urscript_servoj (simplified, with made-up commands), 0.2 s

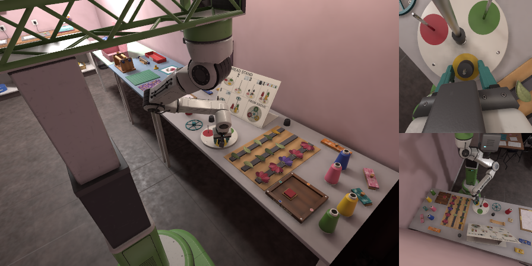R joints -114 61 134 123 -15 -76 -94, 530 203 36, 21 36 -91, 86 -50 0, 57. Torso joints 596. Base. Camera -71 -559 851, 41 68 -61, 82 -57 -8
servoj([-1.9891, 1.0636, 2.3423, 2.1545, -0.2537, -1.3314, -1.6405])
rq_move(100)
set_torso([0.596])
set_base([0.000, 0.000, 0.0000])

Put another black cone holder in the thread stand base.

servoj([-1.9947, 1.0878, 2.3169, 2.2055, -0.2826, -1.3648, -1.6341])
set_base([0.000, 0.000, -0.0002])
